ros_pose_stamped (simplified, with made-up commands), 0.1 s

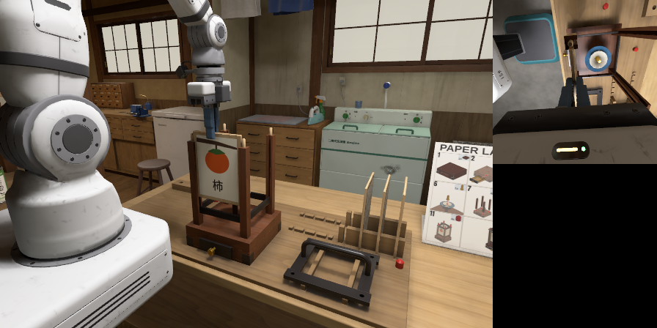R 411 -16 336, 0 0 -100, 100 1 0, 5. Base. Camera -166 -444 482, 83 48 -30, 50 -87 -2
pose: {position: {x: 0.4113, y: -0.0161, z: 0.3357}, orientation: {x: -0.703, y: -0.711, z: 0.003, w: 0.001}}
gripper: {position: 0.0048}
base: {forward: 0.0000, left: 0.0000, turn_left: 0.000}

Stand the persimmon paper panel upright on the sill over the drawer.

pose: {position: {x: 0.4105, y: -0.0159, z: 0.3128}, orientation: {x: -0.703, y: -0.711, z: 0.001, w: -0.001}}
gripper: {position: 0.0001}
